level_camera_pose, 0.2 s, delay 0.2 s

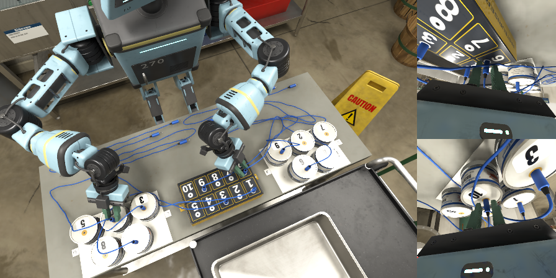R -320 791 112, -7 82 -57, 99 0 -12, 22. L 110 798 269, 51 82 -26, 46 0 89, 21. Base. Camera 876, -1 90 44, 100 1 0
R420698278493582443599500488022 L527699317551582474546500589021 B500500500

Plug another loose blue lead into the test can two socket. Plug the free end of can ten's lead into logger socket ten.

R422683285494583445599498486022 L524690320549584475544501590021
